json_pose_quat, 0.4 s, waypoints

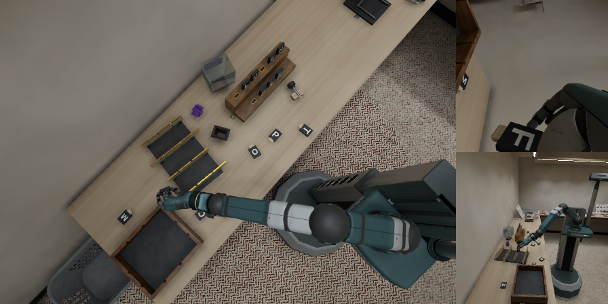R 563 -593 211, 11 -72 -68, 90 -23 38, 22, tips 16 21 124, 15 72 125, 7 45 63. Base. Camera 409 -412 1221, -12 -15 -98, -77 64 0
{"arm": {"position": [0.563, -0.593, 0.211], "rotation": [0.360, 0.766, 0.505, -0.169], "gripper": 0.022, "thumb": [0.016, 0.021, 0.124], "index": [0.015, 0.072, 0.125], "middle": [0.007, 0.045, 0.063]}, "base": [0.000, 0.000, 0.000]}

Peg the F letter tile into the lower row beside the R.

{"arm": {"gripper": 0.007, "thumb": [0.016, 0.028, 0.123], "index": [0.015, 0.065, 0.124]}, "base": [-0.116, -0.011, 0.200]}
